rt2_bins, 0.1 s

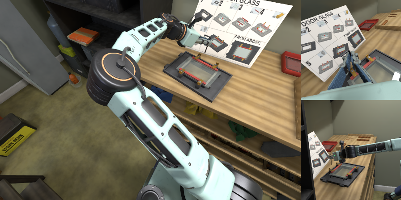R 622 212 1024, 69 -59 -42, -65 -76 0, 4. Base. Head 30 58. Camera -20 170 1392, 46 27 -85, 51 -86 0

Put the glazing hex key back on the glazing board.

0 128 128 128 128 128 128 255 129 121 128 128 128
